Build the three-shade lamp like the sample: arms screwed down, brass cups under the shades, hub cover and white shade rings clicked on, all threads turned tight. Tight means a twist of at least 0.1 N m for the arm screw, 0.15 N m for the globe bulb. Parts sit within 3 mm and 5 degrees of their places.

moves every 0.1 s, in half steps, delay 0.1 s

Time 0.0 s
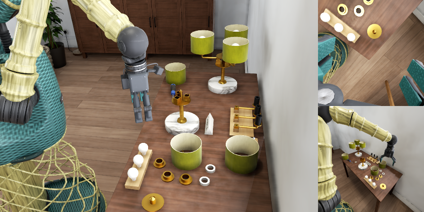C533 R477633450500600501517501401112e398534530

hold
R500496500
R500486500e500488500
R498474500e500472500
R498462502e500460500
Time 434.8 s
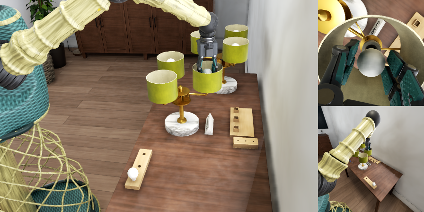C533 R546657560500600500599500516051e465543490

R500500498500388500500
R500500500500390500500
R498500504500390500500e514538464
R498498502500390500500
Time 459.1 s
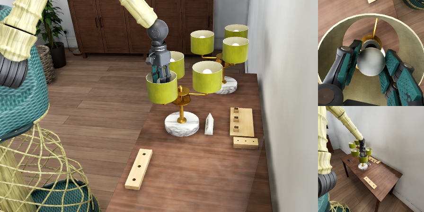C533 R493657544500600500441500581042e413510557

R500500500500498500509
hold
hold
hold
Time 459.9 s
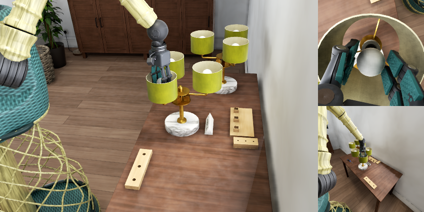C533 R493657544500600500431500572051e414509555

R500500500500400500500
R498500500500392502500e528476410
R498498500500390502500
R500498502500390502500
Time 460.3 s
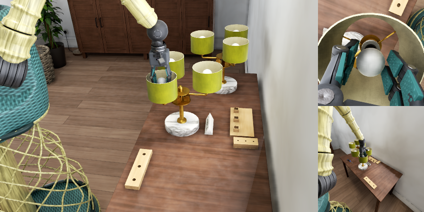C533 R492657544500600500400500507051e418505540

R500500502500390500500
R500500502502390500500
R498498500500390502500e530500408
R500498498500392502500
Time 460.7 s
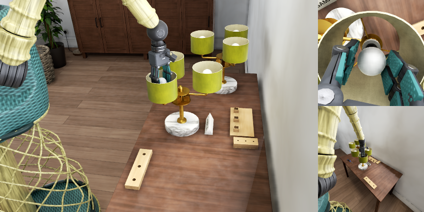C533 R493657544500600500428500431051e424502521

R500500500500392500500
R500500502500390500500
R498500502500390502500
R498500500500390502500e534526406
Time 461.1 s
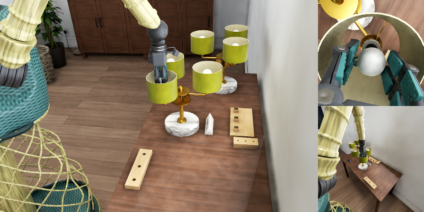C533 R493656544500600500502500400051e430504503

R500500500502390500500
R500500500502392500500
R498500502500392500500
R498500502500390500500
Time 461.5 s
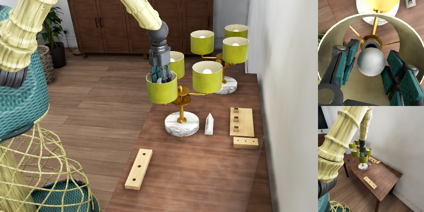C533 R493656543500600500574500433051e437510483

R500500500500390500500e532550416
R500500500500390500500
R500500500500390502500
R498500502500390502500e526556434
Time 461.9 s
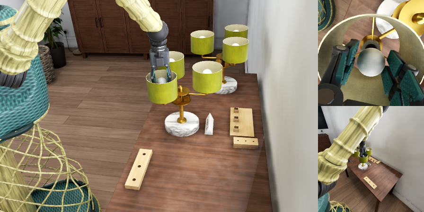C533 R493656543500600500600500510051e444520466

R498498502502390500500
R498500500502390500500
R500500500500390500500e520550454
R500500502500390500500
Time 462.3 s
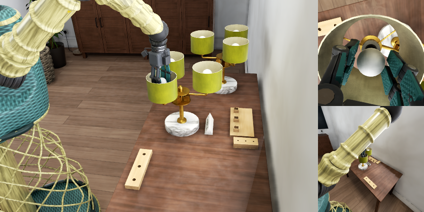C533 R493656543500600500560500580051e449532453

R500500502500392500500
R498498500500392500500e514544466
R498498500502394500500
R500500500502396500500
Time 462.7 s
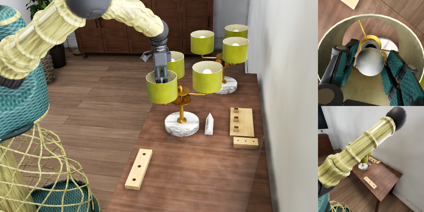C533 R493656543500600500483500599051e452542445

R500502500500400500500e510534480
R500500502500420500500
R498500502500444500489
R498498502500470500500
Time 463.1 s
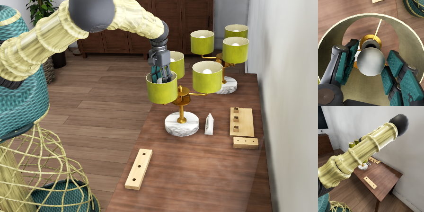C533 R493656543500600500427500568051e454549441

hold
hold
R498498502500504500500
R498498502500520500497
